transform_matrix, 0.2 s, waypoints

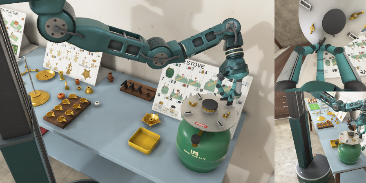R 632 -179 312, 0 -7 -100, 11 99 -7, 2, tips 0 -13 152, 6 4 151, -7 4 150. Base. Camera 36 -788 928, 28 74 -61, 94 -35 0
matrix: -0.994 0.113 -0.002 0.632 0.113 0.991 -0.073 -0.179 -0.006 -0.073 -0.997 0.312; gripper: 0.002; thumb: 0.000 -0.013 0.152; index: 0.006 0.004 0.151; middle: -0.007 0.004 0.150
base: 0.000 0.000 0.000

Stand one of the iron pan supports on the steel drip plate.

matrix: -0.994 0.113 -0.003 0.632 0.113 0.991 -0.072 -0.179 -0.005 -0.072 -0.997 0.311; gripper: 0.000; thumb: 0.000 -0.009 0.150; index: 0.005 0.002 0.150; middle: -0.007 0.002 0.149
